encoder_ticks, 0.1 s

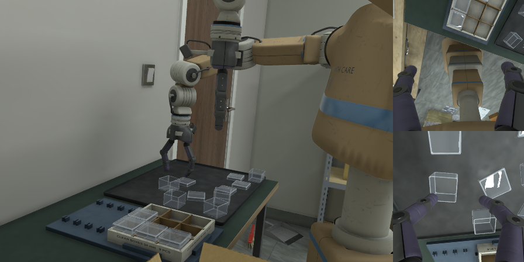R joints 88 36 -112 71 -67 5 -21, 451 -354 76, 1 1 -100, -84 54 0, 63, tips 0 -40 146, 0 40 146. L joints 123 -3 -101 91 -77 32 -86, 344 38 314, 0 0 -100, 0 -100 0, 126, tips 0 75 146, 0 -74 147. Torso joints 561. Base. Camera 364 776 422, 3 -98 -19, -100 -4 8
3047,2455,778,2854,1289,2107,1810,63,0,-40,146,0,40,146,3451,2018,904,3083,1169,2416,1072,126,0,75,146,0,-74,147,561,0,0,2048

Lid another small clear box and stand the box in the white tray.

3048,2528,757,2854,1305,2116,1723,63,0,-41,146,0,39,146,3451,2018,904,3083,1169,2416,1072,126,0,75,146,0,-74,147,561,0,0,2048
